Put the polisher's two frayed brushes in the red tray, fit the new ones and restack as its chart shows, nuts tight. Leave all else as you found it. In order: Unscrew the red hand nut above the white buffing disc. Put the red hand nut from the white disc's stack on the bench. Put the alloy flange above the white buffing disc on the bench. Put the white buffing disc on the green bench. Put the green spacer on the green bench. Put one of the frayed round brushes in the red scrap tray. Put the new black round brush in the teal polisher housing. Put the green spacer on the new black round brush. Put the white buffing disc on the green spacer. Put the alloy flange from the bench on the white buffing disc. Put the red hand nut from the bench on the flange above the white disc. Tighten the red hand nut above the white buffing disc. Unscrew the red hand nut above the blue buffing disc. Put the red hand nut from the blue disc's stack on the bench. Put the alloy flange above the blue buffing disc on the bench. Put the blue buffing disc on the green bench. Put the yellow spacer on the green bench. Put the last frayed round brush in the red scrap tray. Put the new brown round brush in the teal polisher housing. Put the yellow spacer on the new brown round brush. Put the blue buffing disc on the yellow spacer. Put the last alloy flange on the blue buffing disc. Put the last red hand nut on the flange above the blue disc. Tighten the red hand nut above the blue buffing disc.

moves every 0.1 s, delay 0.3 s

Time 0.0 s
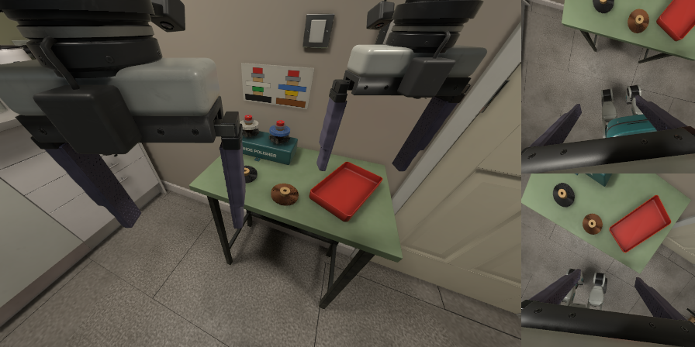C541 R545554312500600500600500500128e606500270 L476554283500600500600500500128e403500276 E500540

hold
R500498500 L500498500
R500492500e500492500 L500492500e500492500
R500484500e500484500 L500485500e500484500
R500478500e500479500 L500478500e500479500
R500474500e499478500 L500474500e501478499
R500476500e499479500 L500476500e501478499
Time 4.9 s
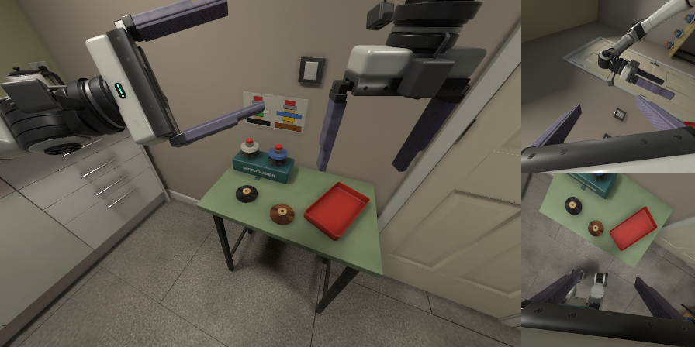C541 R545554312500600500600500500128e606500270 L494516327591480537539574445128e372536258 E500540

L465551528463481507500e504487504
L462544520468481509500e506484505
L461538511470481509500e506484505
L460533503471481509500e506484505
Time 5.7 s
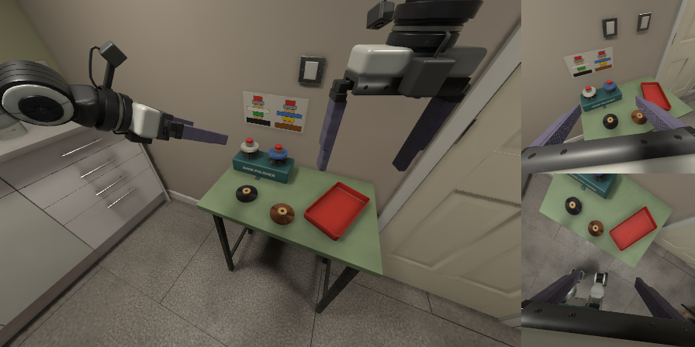C541 R545554312500600500600500500128e606500270 L464559352551557564581494441128e374527258 E500540

L469509473478486508500e506484501
L471504472480487508500e507483501
L473499471481489508500e506486500
L476497471483490507500e505488500
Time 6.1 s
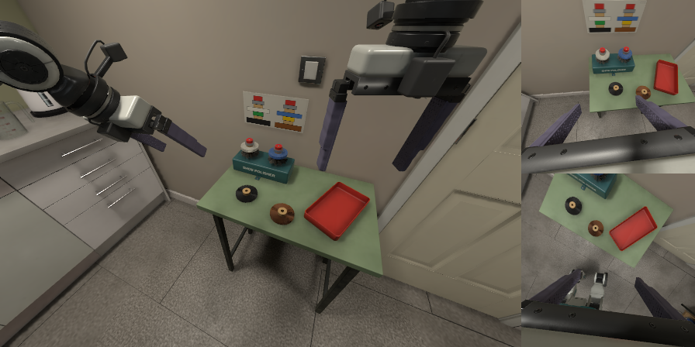C541 R545554312500600500600500500128e606500270 L448567344529583548593486467128e376521259 E500540

L479495472485491506500e504489499
L482493473486492506500e504491500
L485493476488493505500e505491500
L487492479490494504500
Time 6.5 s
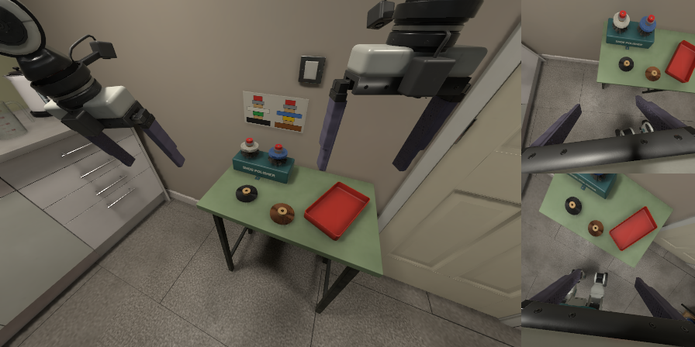C541 R545554312500600500600500500128e606500270 L436568331513596526599490487128e378515259 E500540

L489492482491495504500
L491493485493496504500
L494495489494497503500
L496497493
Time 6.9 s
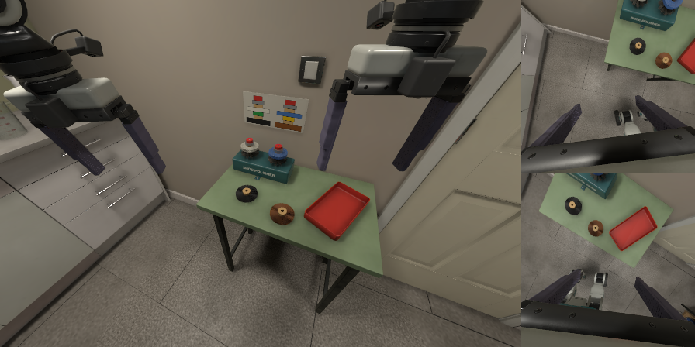C541 R545554312500600500600500500128e606500270 L429564321505599509600496500128e379512258 E500540

L498498496498499501500
L499499498499500500500
hold
hold
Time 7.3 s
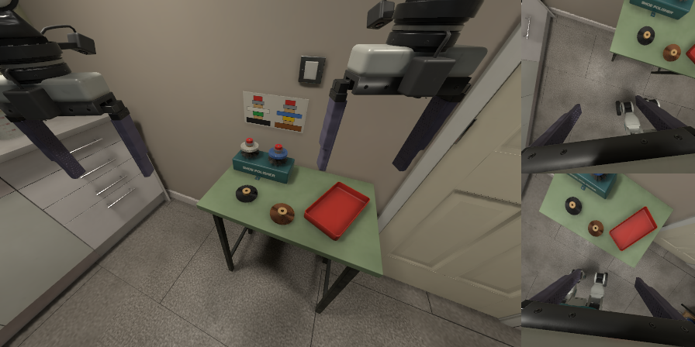C541 R545554312500600500600500500128e606500270 L427562316500600501600500504128e380510258 E500540

B501500498
B507500489
B517500475
L501501502 B527499460
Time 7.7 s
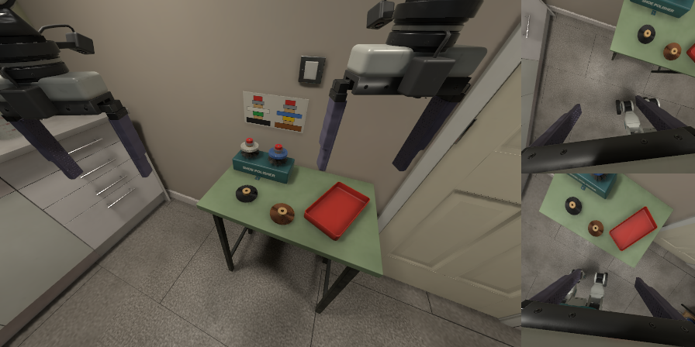C541 R545554312500600500600500500128e606500270 L426562315500600500600500504128e380510258 E500540

R502502502 L502501503 B535498447
B542498437
B546497431
L500501501 B546497430
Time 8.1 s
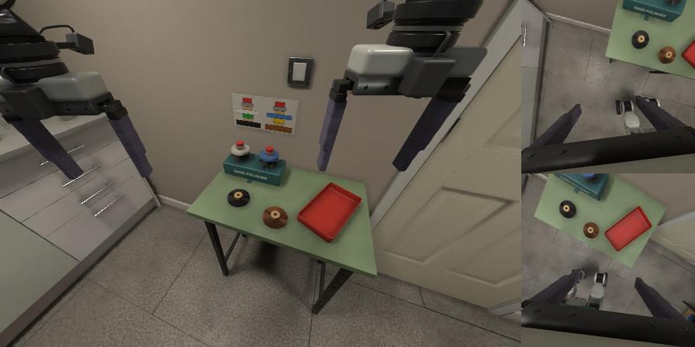C540 R545553312500600500600500500128e607500270 L426562315500600500600500505128e380510258 E500540

B544497432
B541498438
R500499499 B535498447
B527499459
